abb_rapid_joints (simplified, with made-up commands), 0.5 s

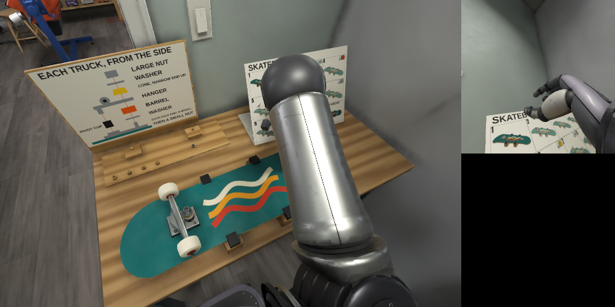R joints 120 11 -27 105 12 99 64, 561 -399 275, 100 -1 0, -1 -67 74, 14, tips 13 20 105, 13 58 106, 5 36 62, -8 34 55. Torso joints 790. Base. Head -25 52. Camera 119 -34 636, 56 -26 -79, -42 -91 0
MoveAbsJ [119.9,10.6,-26.5,105.3,12.1,98.7,64.4], v10, fine, tool0;
g_MoveTo 14.1;
Set_thumb [12.8,20.4,104.9];
Set_index [13.1,57.9,105.8];
Set_middle [5.3,36.4,62.3];
Set_ring [-8.3,33.9,55.1];
Set_torso [789.7];
Set_base [0.0,0.0,0.0];
Set_head [-24.9,51.9];

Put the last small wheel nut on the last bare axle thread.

MoveAbsJ [123.9,3.3,-13.6,112.5,21.8,82.6,54.0], v200, fine, tool0;
g_MoveTo 13.6;
Set_thumb [12.7,20.5,104.9];
Set_index [13.1,57.7,105.8];
Set_middle [5.7,36.5,62.1];
Set_ring [-8.3,33.9,54.3];
Set_base [-0.1,0.1,0.0];
